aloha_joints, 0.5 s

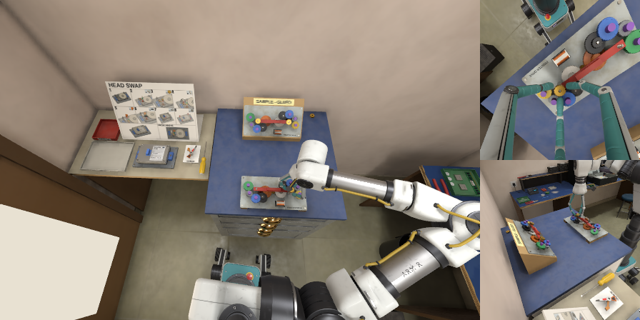R joints 131 51 -117 135 108 -77 49, 446 -173 71, 0 0 -100, 89 45 0, 30, tips 0 -22 199, 19 11 199, -18 11 199. Torso joints 296. Base. Camera 110 1 908, 47 7 -88, 13 -99 0
[2.291, 0.894, -2.044, 2.348, 1.886, -1.341, 0.854, 0.17, 0.000, -0.022, 0.199, 0.019, 0.011, 0.199, -0.018, 0.011, 0.199, 0.296, 0.000, 0.000, 0.000]

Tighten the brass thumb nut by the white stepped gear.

[2.269, 0.900, -2.020, 2.347, 1.881, -1.358, 0.516, 0.18, 0.000, -0.022, 0.199, 0.018, 0.010, 0.199, -0.019, 0.011, 0.199, 0.296, 0.000, 0.000, 0.000]
